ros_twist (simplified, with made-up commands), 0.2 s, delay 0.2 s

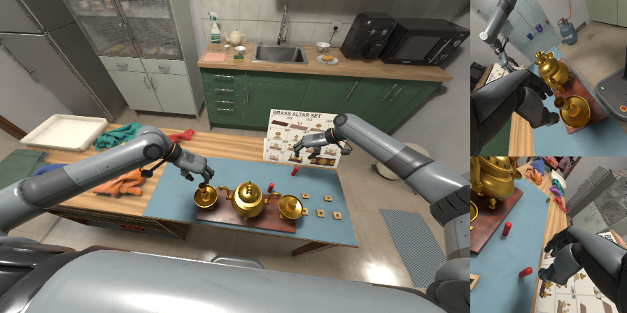R 608 -264 187, 0 0 -100, 27 96 0, 37, tips 17 20 123, 26 74 124, 6 74 125, -13 41 67. L 396 176 252, 3 0 -100, -5 100 0, 40, tips 17 -19 124, 26 -74 125, 6 -76 125, -13 -41 62. Base. Camera 123 8 771, 60 7 -80, 11 -99 0

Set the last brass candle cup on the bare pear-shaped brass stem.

right_twist: {linear: {x: 0.000, y: 0.000, z: 0.000}, angular: {x: 0.00, y: 0.00, z: 0.00}}
right_gripper: {position: 0.037}
right_thumb: {thumb_x: 0.000, thumb_y: 0.000, thumb_z: 0.000}
right_index: {index_x: 0.000, index_y: 0.000, index_z: 0.000}
right_middle: {middle_x: 0.000, middle_y: 0.000, middle_z: 0.000}
right_ring: {ring_x: 0.000, ring_y: 0.000, ring_z: 0.000}
left_twist: {linear: {x: 0.184, y: 0.114, z: -0.121}, angular: {x: 0.01, y: 0.00, z: 0.69}}
left_gripper: {position: 0.045}
left_thumb: {thumb_x: 0.000, thumb_y: 0.000, thumb_z: 0.000}
left_index: {index_x: 0.000, index_y: 0.000, index_z: 0.000}
left_middle: {middle_x: 0.000, middle_y: 0.000, middle_z: 0.000}
left_ring: {ring_x: 0.000, ring_y: 0.000, ring_z: 0.000}
cmd_vel: {linear: {x: 0.000, y: 0.000}, angular: {z: 0.00}}
